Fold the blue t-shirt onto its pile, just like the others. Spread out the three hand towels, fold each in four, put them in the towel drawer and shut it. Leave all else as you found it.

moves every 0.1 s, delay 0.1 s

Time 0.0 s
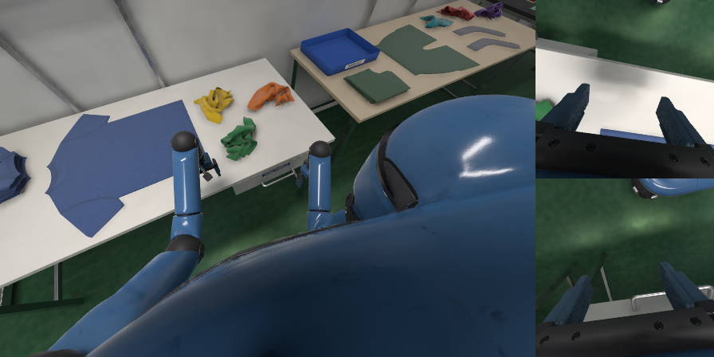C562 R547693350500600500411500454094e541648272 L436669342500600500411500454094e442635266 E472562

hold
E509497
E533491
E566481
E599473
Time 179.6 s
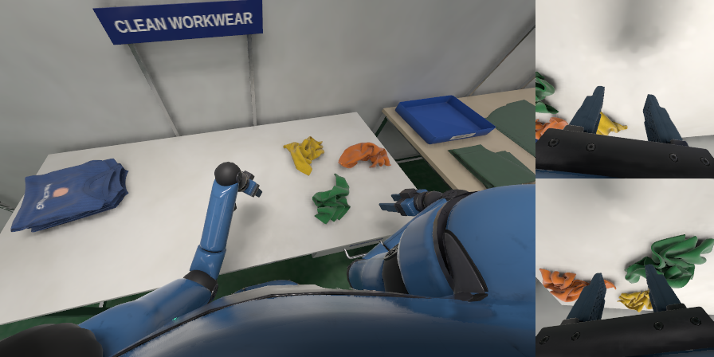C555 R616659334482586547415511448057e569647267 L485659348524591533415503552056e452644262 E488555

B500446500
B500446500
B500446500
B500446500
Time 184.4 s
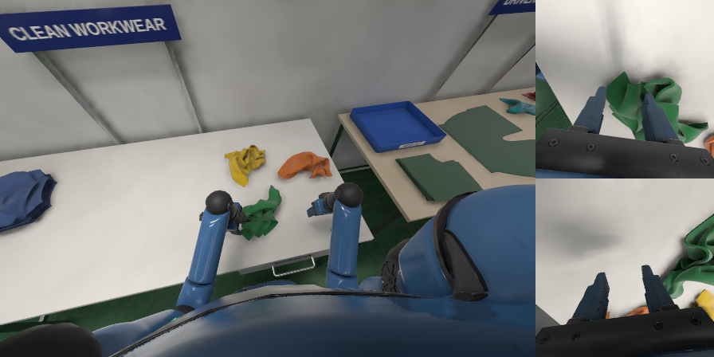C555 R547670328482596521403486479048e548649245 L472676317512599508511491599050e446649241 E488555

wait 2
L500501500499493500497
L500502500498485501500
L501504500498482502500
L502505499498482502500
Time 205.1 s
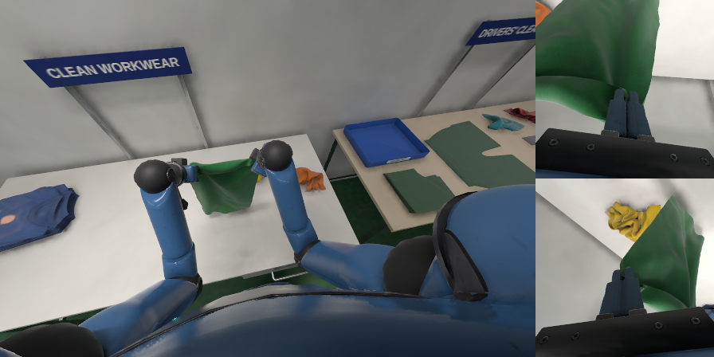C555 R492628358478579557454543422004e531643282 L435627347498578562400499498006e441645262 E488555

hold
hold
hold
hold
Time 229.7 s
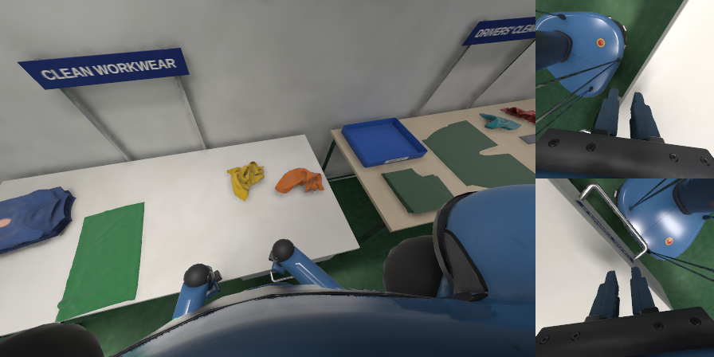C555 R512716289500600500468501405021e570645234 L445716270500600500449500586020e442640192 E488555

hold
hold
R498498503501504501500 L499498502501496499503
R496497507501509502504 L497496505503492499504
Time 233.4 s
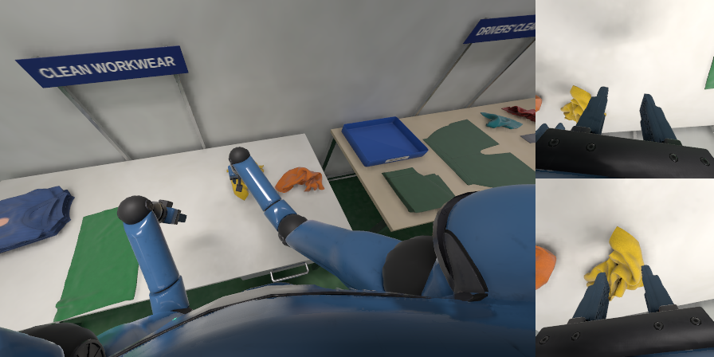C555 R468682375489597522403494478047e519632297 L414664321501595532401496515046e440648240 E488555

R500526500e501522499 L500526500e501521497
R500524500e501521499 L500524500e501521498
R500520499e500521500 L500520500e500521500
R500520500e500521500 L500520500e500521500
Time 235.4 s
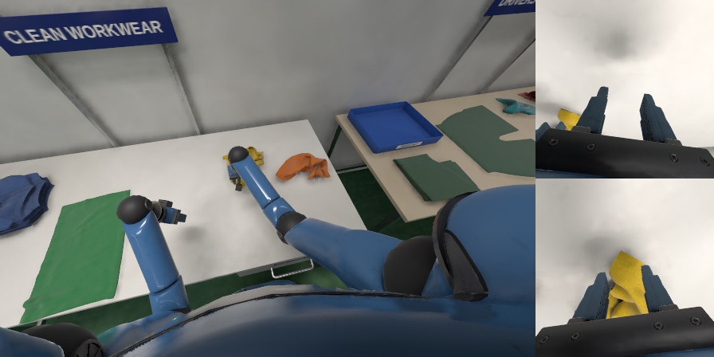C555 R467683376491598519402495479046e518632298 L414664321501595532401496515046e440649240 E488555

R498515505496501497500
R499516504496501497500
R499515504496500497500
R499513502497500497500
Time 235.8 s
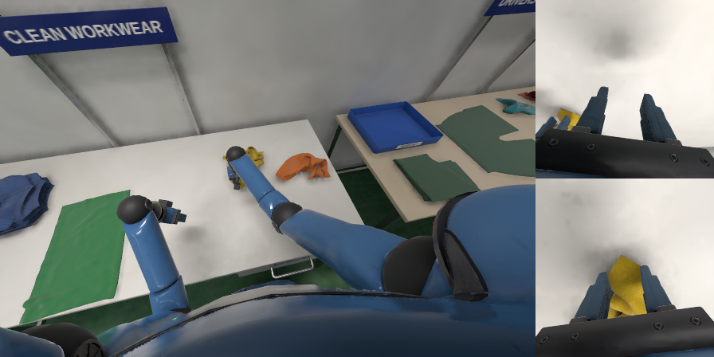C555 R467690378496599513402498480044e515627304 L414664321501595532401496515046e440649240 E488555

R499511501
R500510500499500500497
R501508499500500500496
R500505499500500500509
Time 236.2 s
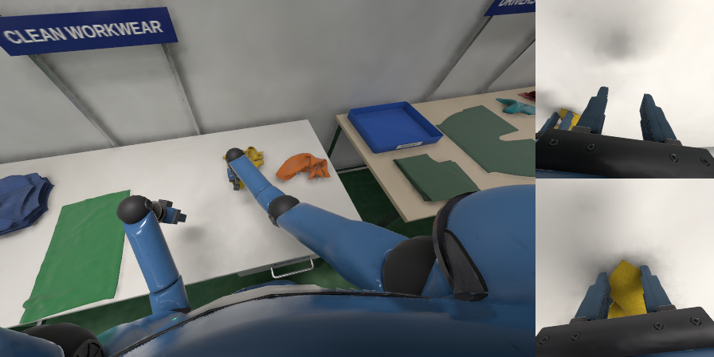C555 R467695378498599510402500480043e512622307 L414664321501595532401496515046e440649240 E488555

R500503499
hold
hold
hold
L500500500
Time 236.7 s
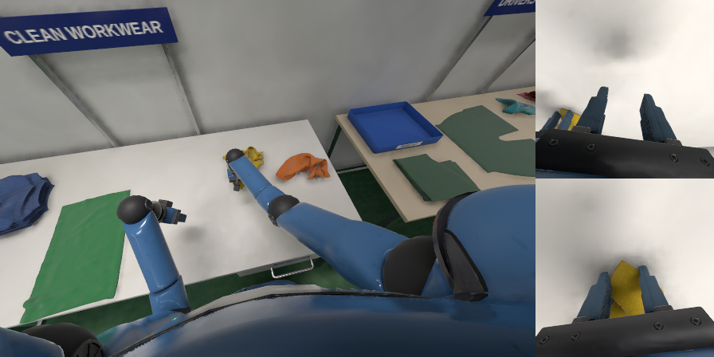C555 R466695379497599510402500480040e512622308 L414664322501595532401496515046e440649240 E488555

hold
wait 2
R501502499500500500494
R501502498500500500490
R501503498500500499490
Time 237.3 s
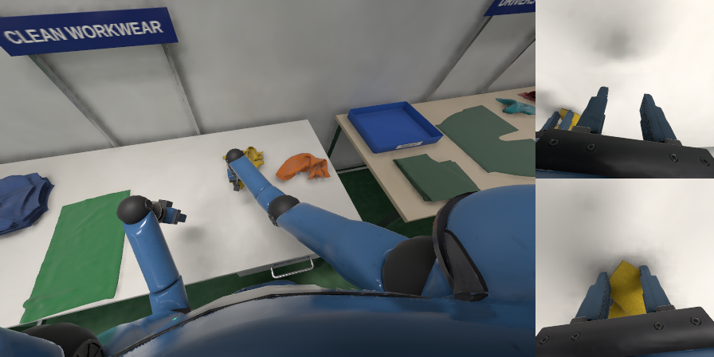C555 R466695379497599511402499480043e512622308 L414664321501595532401496515046e440649240 E488555

R501503497500500499490
hold
R501502497499500500490
R501502497499500500490
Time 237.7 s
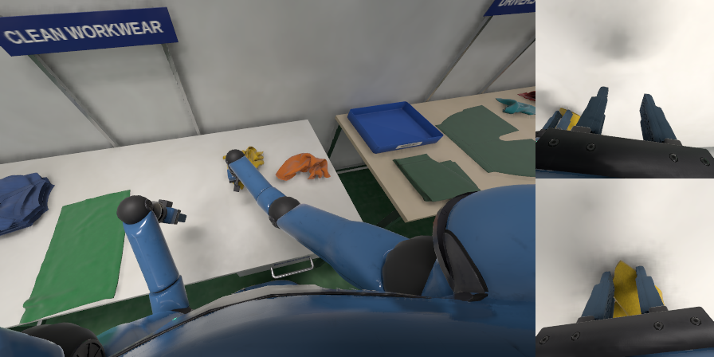C555 R466695378497599511402500480033e513623307 L414664322501595532401496515046e440649240 E488555

R501503497499500499490
hold
R502502497500500500490
R502502497500500500490
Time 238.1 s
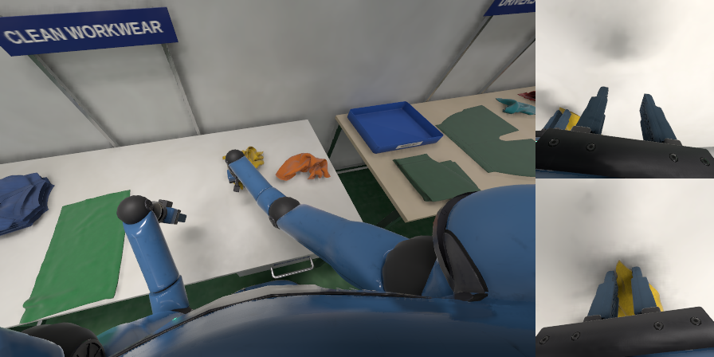C555 R466695377498599510402500480023e512623307 L414664322501595532401496515046e440649240 E488555

R501502498500500499490
R501503498500500499494
R501503499499500500494
hold
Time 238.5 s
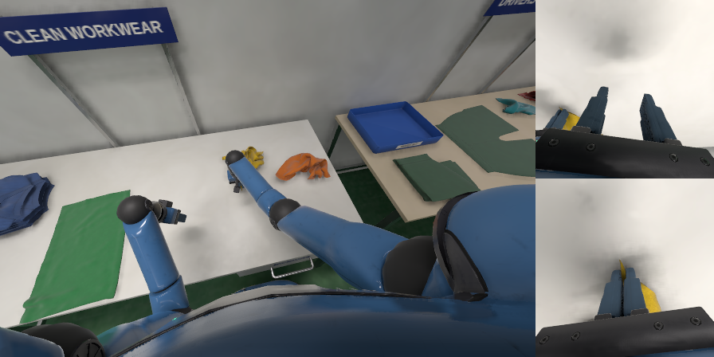C555 R467695377498599511402500480007e513624306 L414664321501595532401496515046e440649240 E488555

R501502499
hold
R501503499500500500490
hold
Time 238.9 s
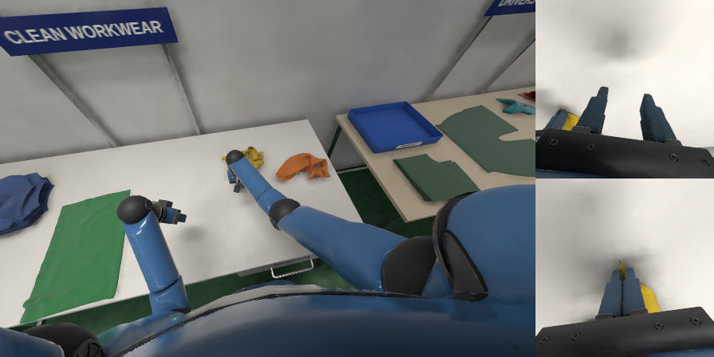C555 R467695377497599510402499480005e513624306 L414664321501595532401496515046e440649240 E488555

hold
hold
R502498498
R503493496
R504489494
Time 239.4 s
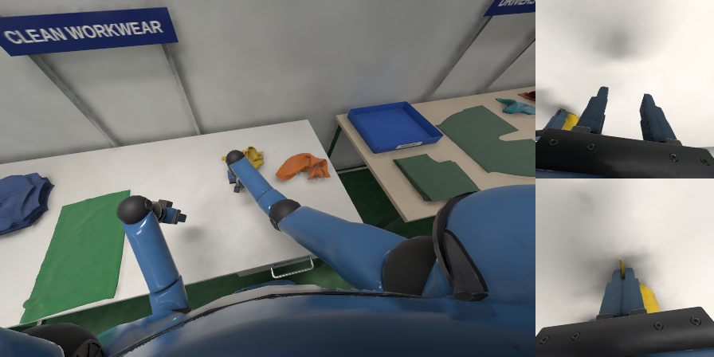C555 R467695376497599510402499480005e514625305 L414664321501595532401496515046e440649240 E488555

R505486493
R507488490500498499500
R510491488500496499500
R514493485500495499500
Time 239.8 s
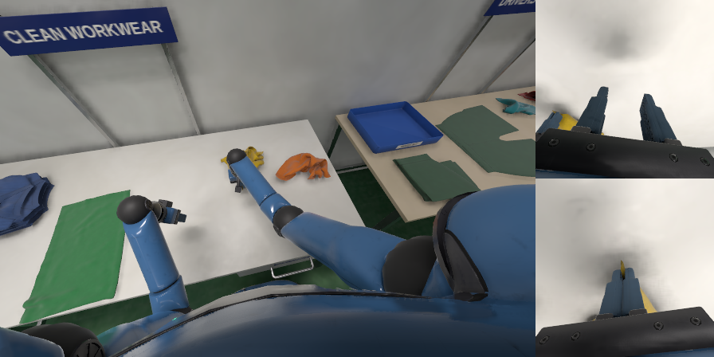C555 R469690374497599511402500480005e516629301 L414664321501595532401496515046e440649240 E488555

R518492482500495499500
R522492478500495500500
R525493475500495500500
R528494473499495499500
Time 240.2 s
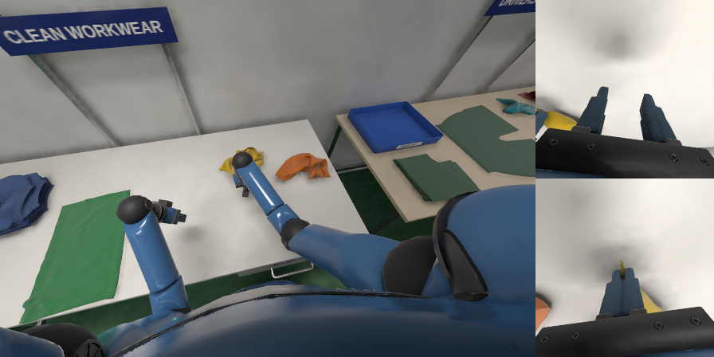C555 R477686365497599511404501472005e523637293 L414664321501595532401496515046e440649240 E488555

R529494472499495499500
R529494472500495499500
R530495471500494499500
R530495472500494499500
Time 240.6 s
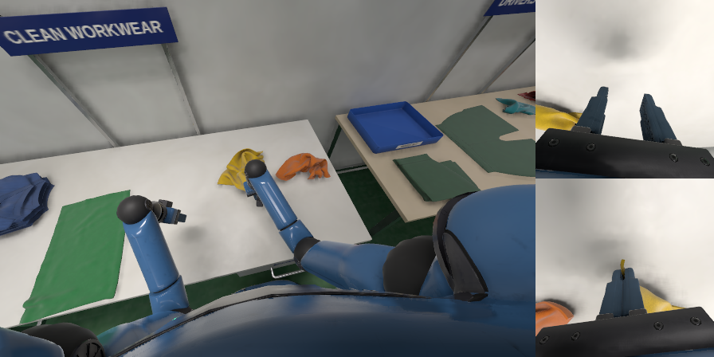C555 R489683353497599511407501465005e532644281 L414664321501595532401496515046e440649240 E488555

R529496473499495499500
R526496475499495499500
R523496478500495499500
R520497481501495499500
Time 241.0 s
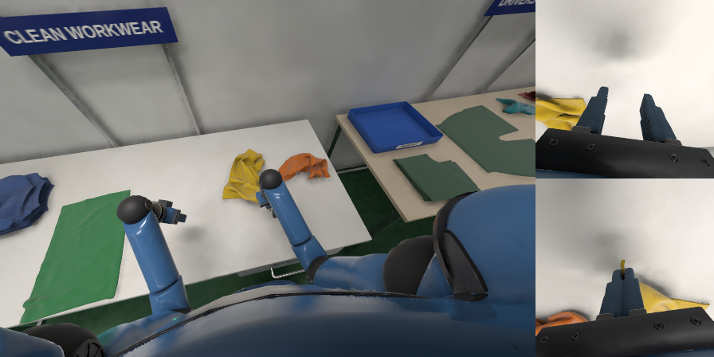C555 R502681341497599510410502457004e541648269 L414664321501595532401496515046e440649240 E488555

R517498484501495500500
R512499489501495500500
R507499493501495499500
hold
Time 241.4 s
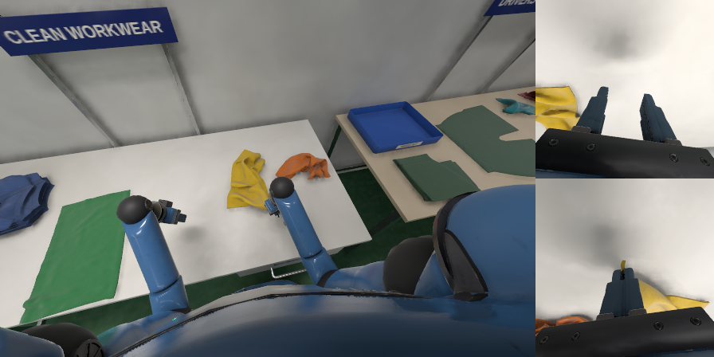C555 R509680334497599512413503450004e546650260 L414664321501595532401496515046e440649240 E488555

hold
R500500500
hold
hold
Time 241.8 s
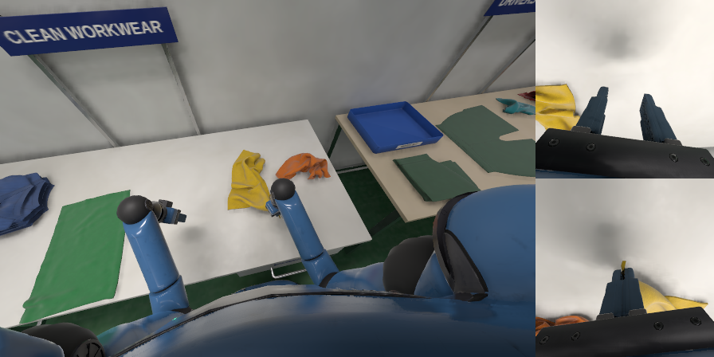C555 R510680333497599512414504448004e546650259 L414664321501595532401496515046e440649240 E488555

hold
R500500500500499500500 L504502502498503500500
L509505505496507501500
L516508509495508502500
L521510513495508502500
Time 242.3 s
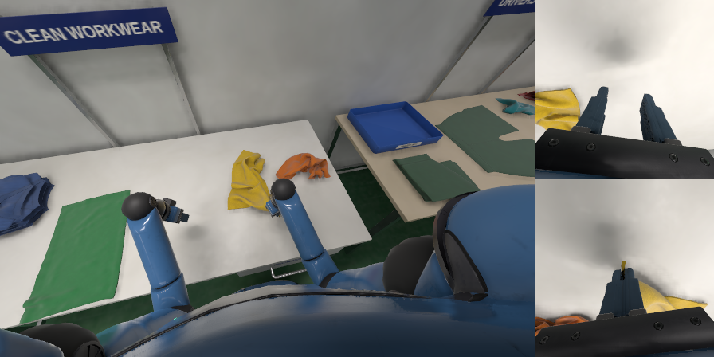C555 R510680333497599512415504448004e546650259 L416665323502596528402496522046e440649242 E488555

L526513516495508501500
L530515519495508501500
L533516521495508501500
L534517521495508501497
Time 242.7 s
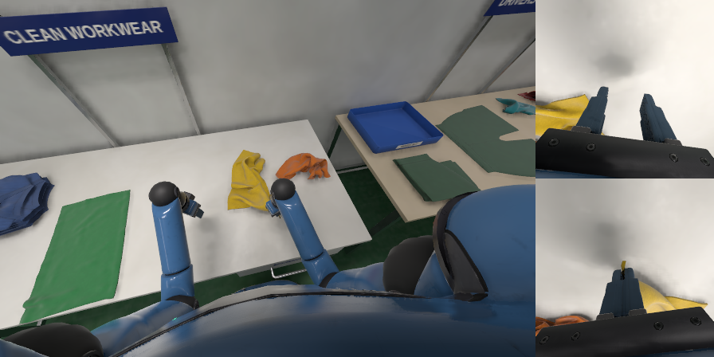C555 R510680333497599512415504448004e546650259 L427671329502598521406495532046e440648247 E488555

L534517522495508501500
L535517522496508501500
L534516521496507501500
L531515519495507501500
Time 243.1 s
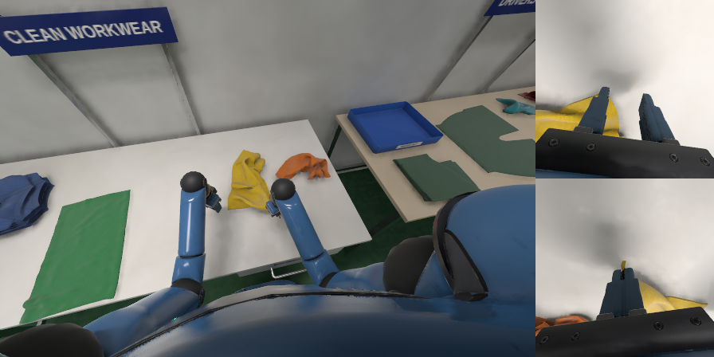C555 R510680333497599512415504448004e546650259 L442679339502599513410496544043e443646256 E488555

L527513517495508501500
L522511514495508501500
L516508510496508501500
L511505506496508501500
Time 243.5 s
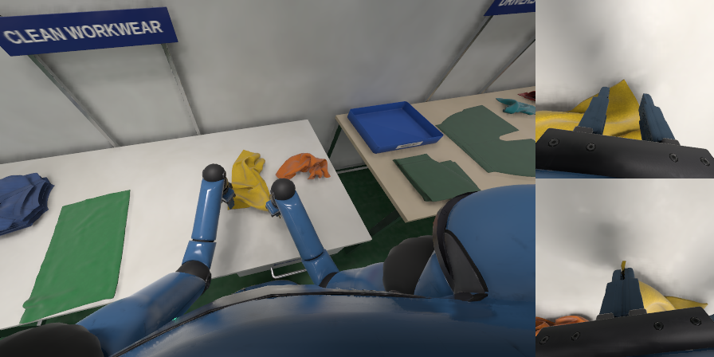C555 R510680333497599512415504448004e546650259 L455685347501600503417499556043e447643266 E488555

hold
L501500500
hold
hold
L500502501
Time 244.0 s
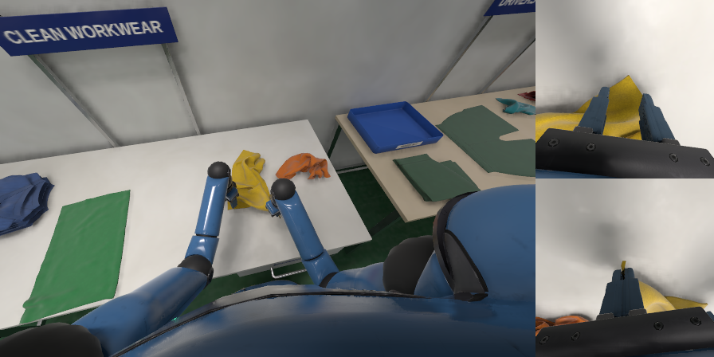C555 R510680333497599512415504448004e546650259 L457686348500600500420500560043e448641270 E488555

L500506501
L500509501
L500511501
L500512501
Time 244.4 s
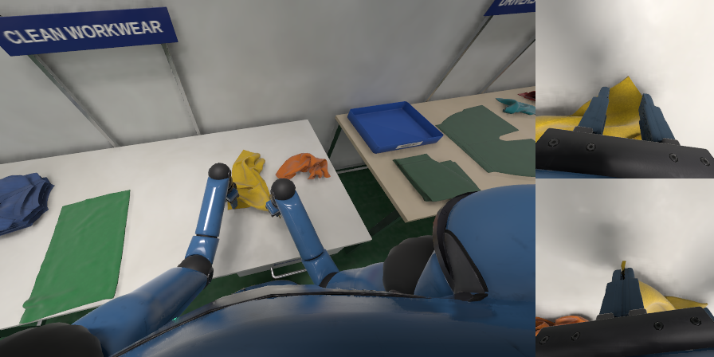C555 R510680333497599512415504448004e546650259 L457689349500600500420500560043e448641270 E488555

L499511501
L499510500
L500509500
L501507500
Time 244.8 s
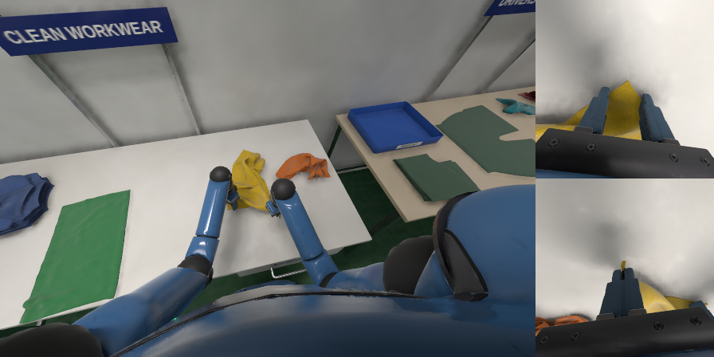C555 R510680333497599512415504448004e546650259 L457694349500600500420500560043e448642270 E488555

L501504500500501500497
L500503499
hold
hold
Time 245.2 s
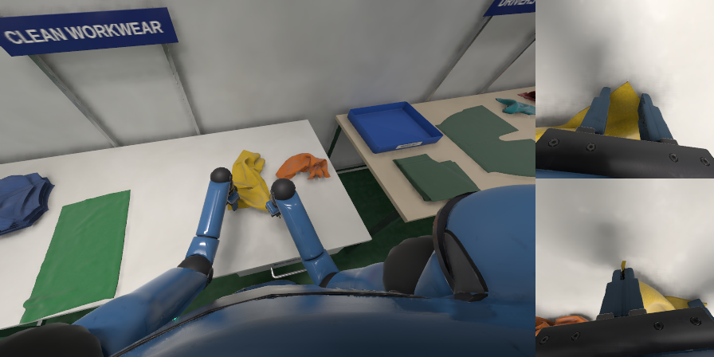C555 R510680333497599512415504448004e546650260 L457695349500600501421500561040e448642270 E488555

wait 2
L499503499499499500496
L499503499499499500490
L499503498
L499503497500500500494
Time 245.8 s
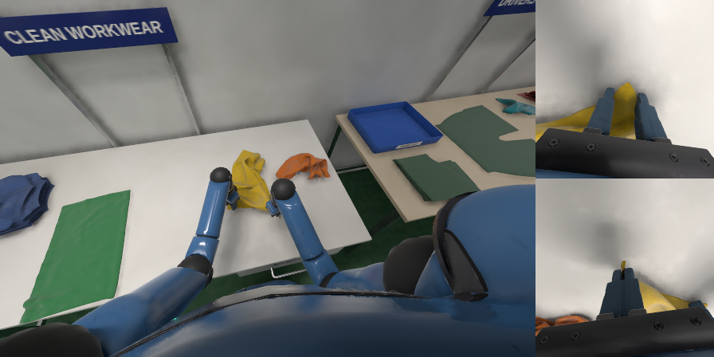C555 R510680333497599512415504448004e546650260 L457695349500600500420500560030e448641270 E488555

L498503497
L498503497499500500495
hold
L499503497499500501494
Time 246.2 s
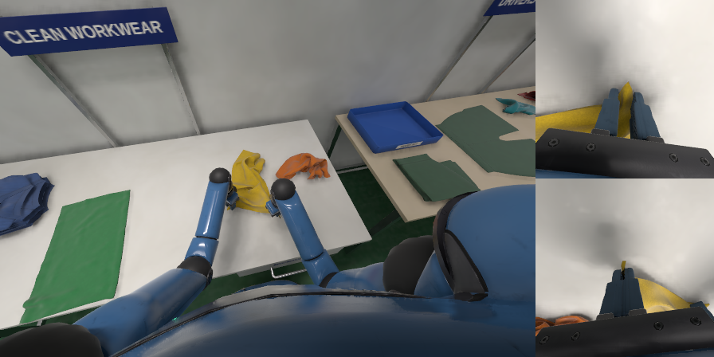C555 R510680333497599512415504448004e546650259 L457695349501600501420500560019e447642269 E488555

L498503497
L498503497499500500493
L498503497499500500493
L499503497
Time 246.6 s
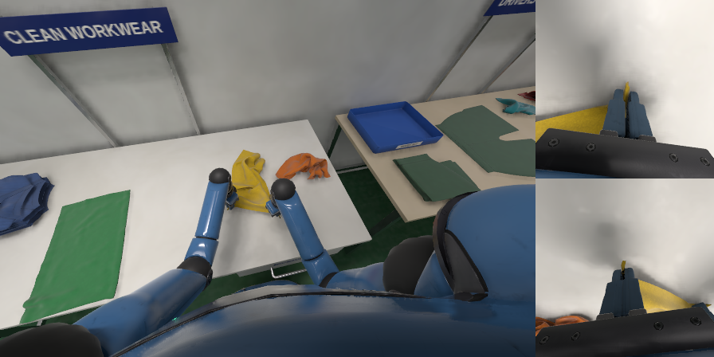C555 R510680333497599512415504448004e546650259 L456695348500600500420500560006e447642269 E488555

hold
hold
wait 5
R500499503501499500500 L498499498501500501500
R499498505502498500500 L497495498502499501500
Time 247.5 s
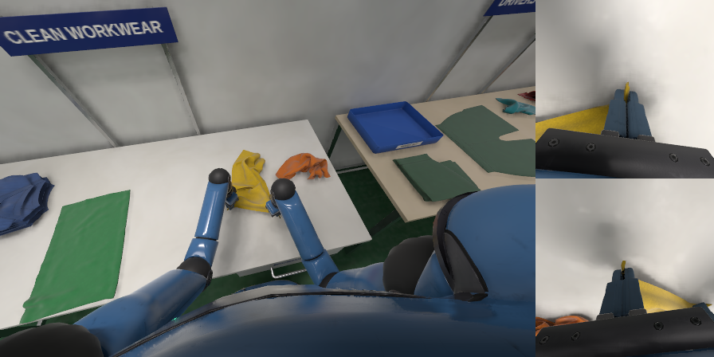C555 R510680333497599512415504448004e546650259 L456695348500600501420500560006e447642268 E488555

R498496508502498500500 L497489499503499501500
R498494510503497500500 L496483500504499501500
R498492511504497500500 L496480501505499500500
R497490512506497501500 L496478502506499500500
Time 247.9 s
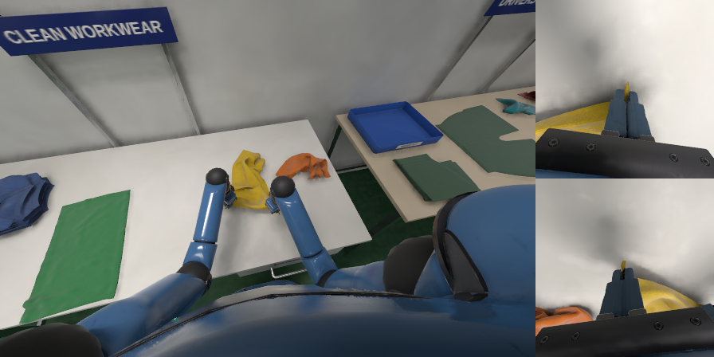C555 R509678337497599516417506445004e545649261 L454690348499600506420496559006e447643266 E488555

R496485513507497501500 L495475503507499500500
R496481514506496501500 L494472503508499500500
R495477515506496501500 L494469504507498500500
R495473516507497501500 L493466505507498500500
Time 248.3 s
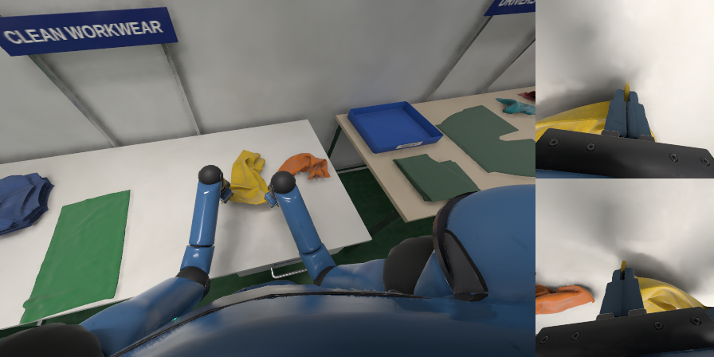C555 R507671343494597525419510442004e544649264 L452678349499598517419489557006e446644263 E488555

R495470516506497500500 L492463506508499500500
R494468517506497500500 L492462506508499500500
R493466518508497502500 L492460507508498500500
R493464518510496503500 L491459507510498500500
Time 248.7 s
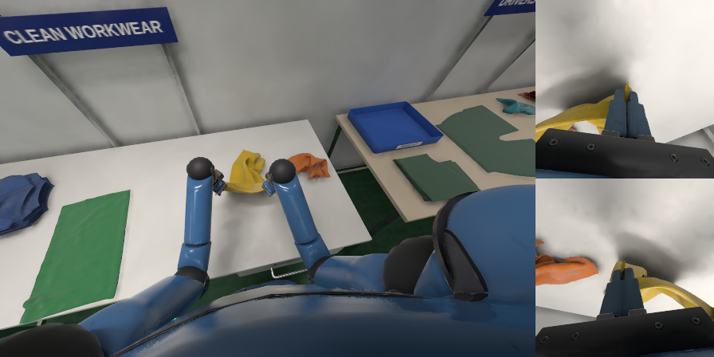C555 R505658350492594534422515439004e540648271 L449661352499596529417483553006e445644264 E488555

R494462518511497503500 L491458507512499500500
R494462518511497502500 L492458507513499500500
R494462517511497502500 L492458507512499500500
R494463517511497502500 L491459507512499500500
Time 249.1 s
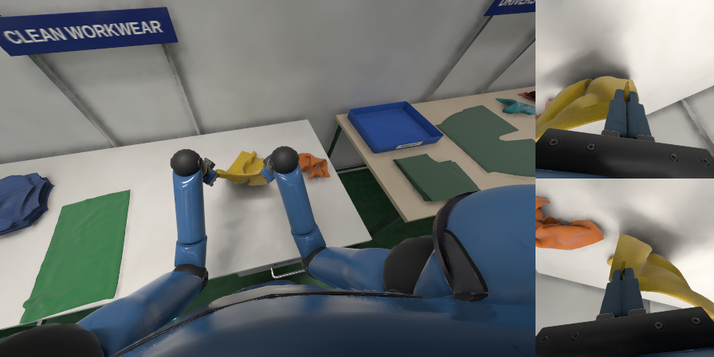C555 R502643358486587547424521439004e537646278 L445645354499590544416475549006e444643267 E488555

R494463517510497502500 L491460507511498500500
R494464516509497502500 L492463507510498500500
R494466515508497501500 L493465507510499500500
R494469514507497501500 L493467506510499500500
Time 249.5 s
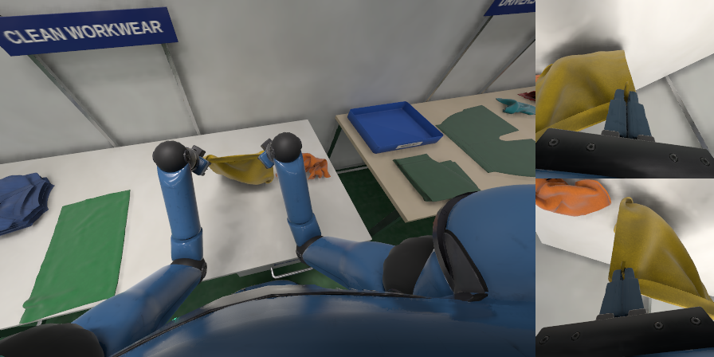C555 R500625366481578559426528439004e533642286 L441625358498580560415467541006e443641272 E488555

R495472512507497501500 L494470506509498500500
R496474510507497500500 L495473505507498500500
R497478509506497500500 L495477504506498500500
R497482508505497500500 L496482504504499499500
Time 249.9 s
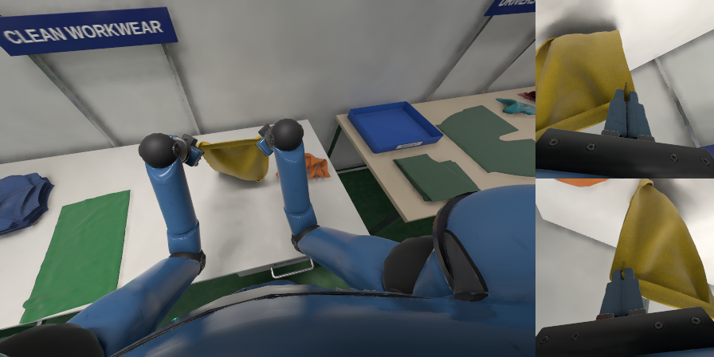C555 R497613371477572566429534438004e530638293 L439613360497572569414463535006e442638277 E488555

R498487505504497499500 L497487503503499499500
R498492503503497498500 L498491502503498500500
R499496502 L499495501
hold
